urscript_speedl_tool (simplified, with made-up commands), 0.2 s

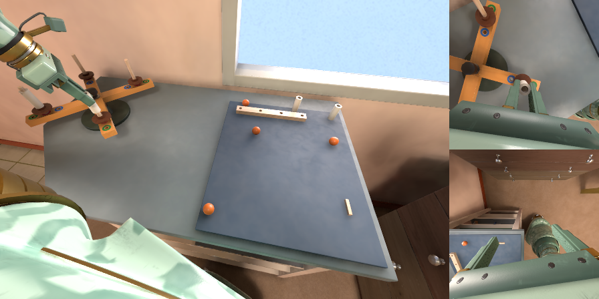R 456 176 -11, 0 100 0, 5 0 -100, 110. L -355 278 386, 27 94 20, 61 0 -79, 19. Base. Head 30 52. Camera 434, 0 79 62, 100 0 0

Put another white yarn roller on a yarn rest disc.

right: speedl(in_tool([0.000, 0.000, 0.000, 0.00, 0.00, 0.00]), a=5)
right: rq_move(0)
left: speedl(in_tool([-0.020, -0.005, 0.054, 0.00, 0.00, 0.00]), a=5)
left: rq_move(236)
set_base([0.000, 0.000, 0.00])
set_head([0.00, 0.00])
